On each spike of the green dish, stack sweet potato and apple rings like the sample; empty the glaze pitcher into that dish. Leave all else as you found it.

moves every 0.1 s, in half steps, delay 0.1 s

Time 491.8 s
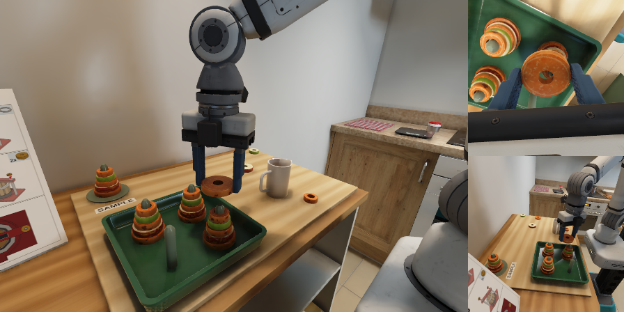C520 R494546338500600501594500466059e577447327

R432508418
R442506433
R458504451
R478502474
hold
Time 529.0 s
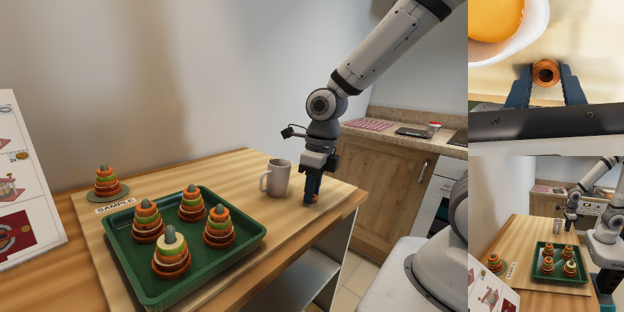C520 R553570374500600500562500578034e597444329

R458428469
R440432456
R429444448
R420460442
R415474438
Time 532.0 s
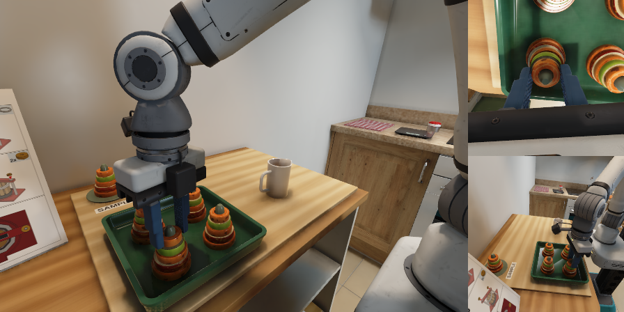C520 R479557320500600500562500578034e559454322

hold
hold
hold
R500480500501496499500
R500460500500492497500
R503454503498484493500
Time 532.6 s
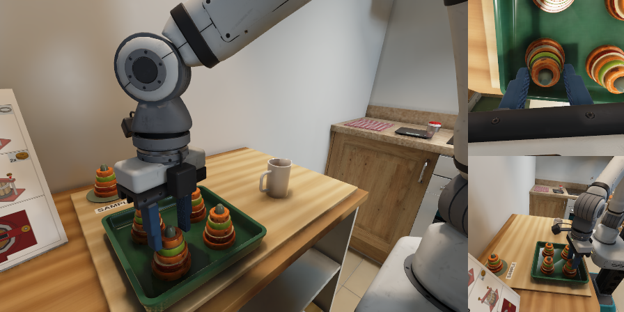C520 R479555321501600500561500579042e560453322

R506460508500476489500
R506470514499468486500
R511480518501466484500
R515488525499466483500
R520492529499466483500
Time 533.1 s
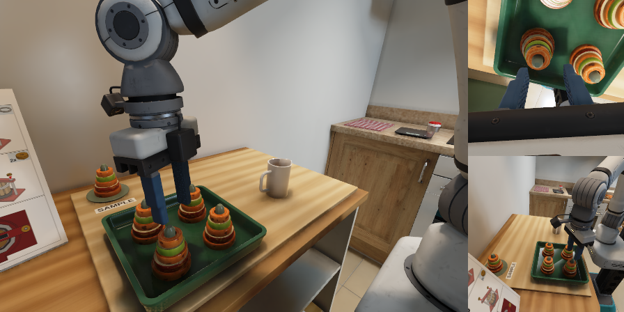C520 R481546323510599501542495591042e559453322

R524494536499464483500
R529494540501464484500
R535496548499466486500
R541496556498466485500
R549496565499466483500
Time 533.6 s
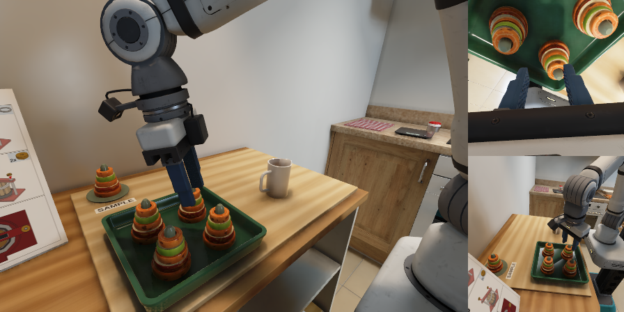C520 R487544333524597506510492599042e559454325

R555496573501464484500
R563496580501464484500
R567496586501466484500
R569498585501466484500
R566498582501466484500
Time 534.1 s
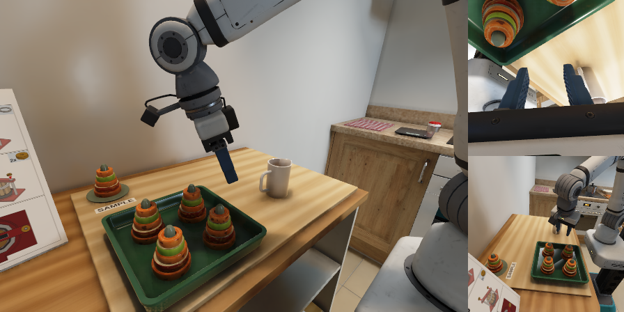C520 R503544353534593515476493597042e565451329

R561500573501464484500
R552502564501466484500
R540502548501472487500
R527502533501480490500
R515500516500490494500
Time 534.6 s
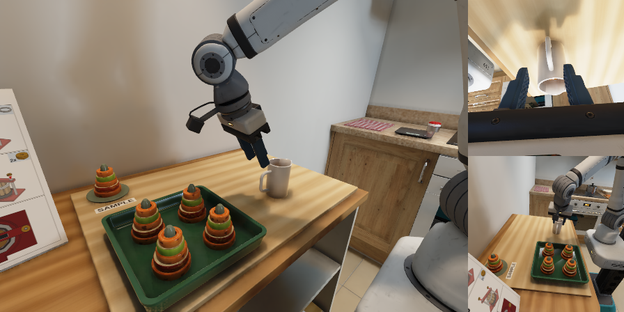C520 R518544370540588526448499585042e571449332

hold
hold
hold
R501514501
R504530504
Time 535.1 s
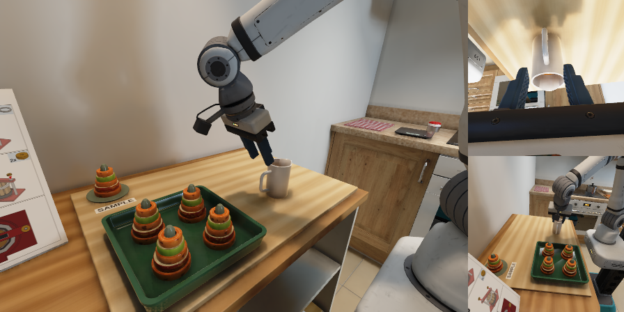C520 R520544373541587528444500583042e572449332

R507546504500498500500
R510552504
R510556507
R510556507
R507548504
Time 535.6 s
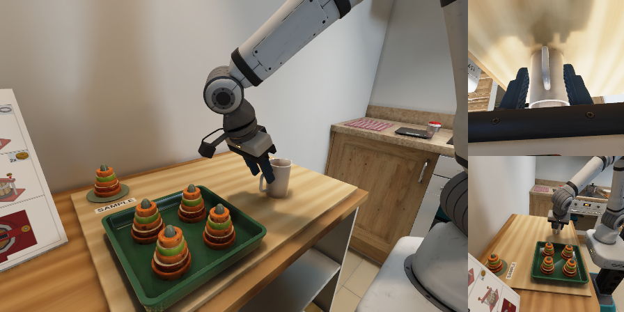C520 R522557374541587528444500583042e568451334

R506536503
R504520501
hold
hold
R500498500500498500460
R499498501500498500460
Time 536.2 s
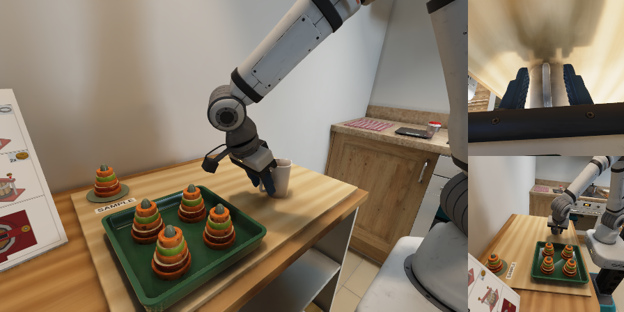C520 R523564374541587528444500583042e564452336

R500500500500500500460
R500500500500500500462
hold
hold
hold
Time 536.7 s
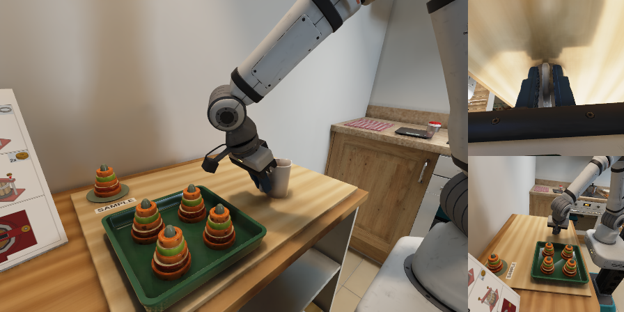C520 R523564375541587528443500582011e564452336

hold
hold
hold
R493486493499500501500
R484474485497500503500
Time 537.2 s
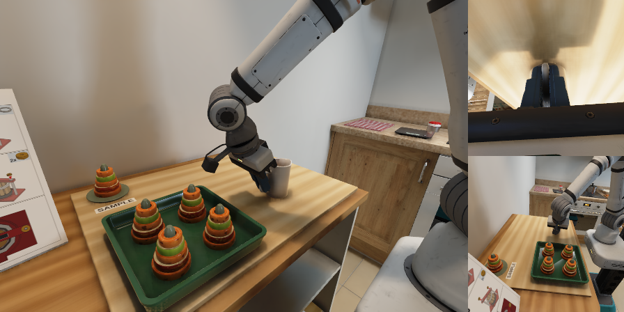C520 R523564375541587528443500582008e564452336

R473460473497500506500
R462450462496498507500
R446442450493496507500
R437442442491496510500
R430446438491498510500
